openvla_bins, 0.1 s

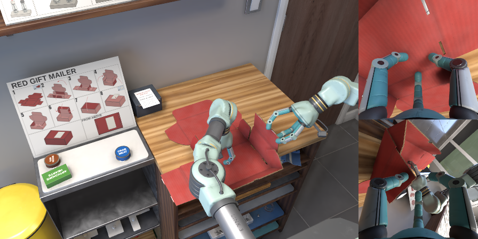R 332 50 1111, -73 61 32, -55 -23 -80, 50, tips 0 -32 147, 29 17 146, -28 17 147. L 148 144 1240, 1 72 70, -91 29 -29, 50, tips 0 33 147, 29 -16 147, -29 -17 147. Base. Camera 981, -1 -72 -69

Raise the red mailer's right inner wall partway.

127 129 127 128 128 128 88 128 128 128 128 128 128 128 128 128 128 128 128 128 128 128 107 128 128 128 128 128 128 128 128 128 128 128 128
